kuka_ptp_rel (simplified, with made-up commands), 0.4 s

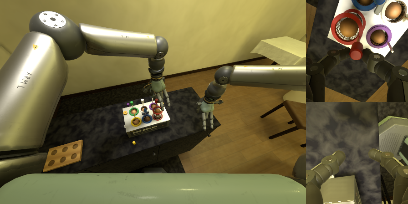R joints 108 51 -126 111 -66 2 -45, 481 -304 1038, 0 -2 -100, -98 -20 0, 34, tips 0 -27 145, 23 101 130, 0 25 147, -23 101 131. L joints 110 3 -114 81 -69 31 27, 529 -25 1135, -12 -4 -99, 77 63 -12, 11, tips 0 14 143, 23 -78 145, 0 -15 146, -23 -78 145. Torso joints 889. Base. Head 0 52. Camera 132 -2 1613, 62 0 -79, 0 -100 0

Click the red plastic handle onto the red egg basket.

R: GRIP(34.7)
L: PTP_REL {A1 -0.53, A2 1.16, A3 0.66, A4 1.67, A5 0.66, A6 -2.20, A7 2.31}
L: GRIP(0.2)
